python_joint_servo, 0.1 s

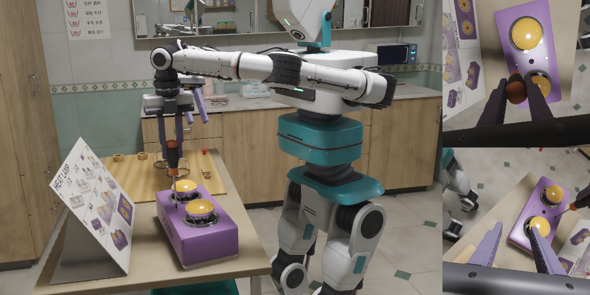R joints 108 64 -92 110 -54 74 -58, 409 -157 306, -1 57 -82, 97 21 14, 50. L joints 105 0 -96 47 -74 95 -56, 568 11 267, 0 -1 -100, -97 22 0, 31. Torso joints 390. Base. Camera 955 1045 625, -44 -85 -30, -88 47 -4
right.servo_j([1.887, 1.112, -1.614, 1.928, -0.934, 1.297, -1.020])
right.gripper.move(0.050)
left.servo_j([1.831, -0.007, -1.683, 0.817, -1.296, 1.656, -0.974])
left.gripper.move(0.031)
torso.move(0.390)
base.move(0.000, 0.000, 0.000)

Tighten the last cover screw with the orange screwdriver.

left.servo_j([1.842, -0.005, -1.704, 0.826, -1.279, 1.644, -0.501])
left.gripper.move(0.000)
